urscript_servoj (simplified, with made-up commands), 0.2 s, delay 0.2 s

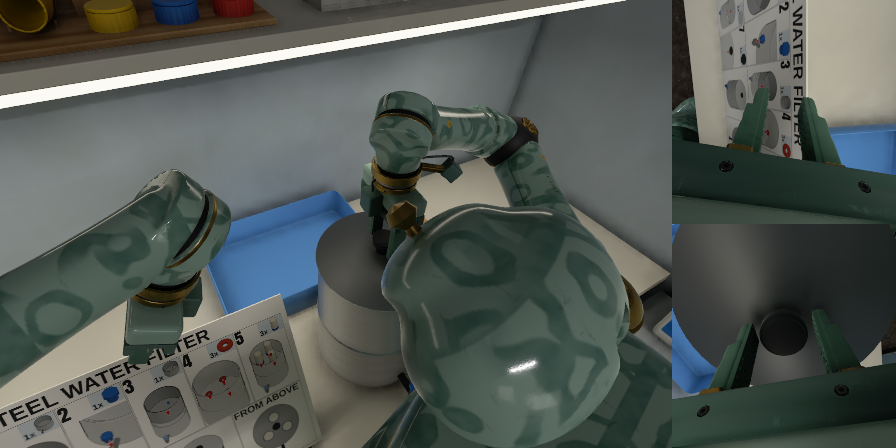R joints 109 45 -66 126 -122 143 140, 356 -180 320, 0 -1 -100, -94 34 -1, 50. L joints 140 36 -99 119 -122 132 93, 416 192 354, 26 33 -91, 88 -46 9, 28. Torso joints 287. Base. Camera 91 196 784, 51 -51 -69, -68 -73 3
right: servoj([1.9048, 0.7821, -1.1541, 2.1932, -2.1294, 2.5029, 2.4392])
right: rq_move(138)
left: servoj([2.4370, 0.6318, -1.7315, 2.0831, -2.1251, 2.2987, 1.6277])
left: rq_move(190)
set_torso([0.287])
set_base([0.000, 0.000, 0.0000])

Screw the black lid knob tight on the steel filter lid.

right: servoj([2.0922, 0.8096, -1.1634, 2.1906, -1.9472, 2.5218, 2.1911])
left: servoj([2.4388, 0.6311, -1.7311, 2.0823, -2.1244, 2.2999, 1.6268])
